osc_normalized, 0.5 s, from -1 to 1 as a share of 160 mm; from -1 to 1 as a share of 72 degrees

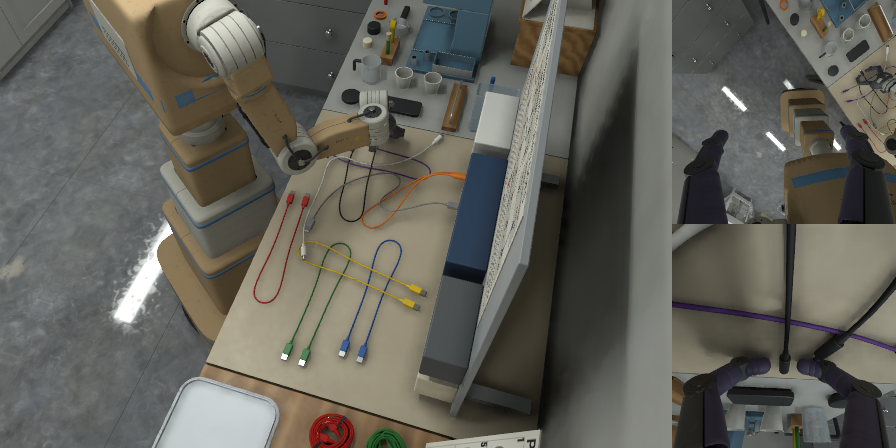R 418 -239 3, 35 29 -89, -64 77 0, 26, tips 0 -22 130, 0 21 131. L 358 198 557, 0 0 -100, 0 -100 0, 126, tips 0 75 146, 0 -74 147. Base. Camera -298 -1099 1177, 31 48 -82, 82 -57 -3

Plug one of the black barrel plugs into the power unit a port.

[0.000, 0.000, 0.000, 0.000, 0.000, 0.000, 0.57, 0.000, 0.000, 0.000, 0.000, 0.006, -0.006, 0.002, 0.000, -0.001, 0.000, 0.000, 0.000, -1.00, 0.000, 0.000, 0.000, 0.000, 0.000, 0.000, 0.000, 0.000, 0.000]
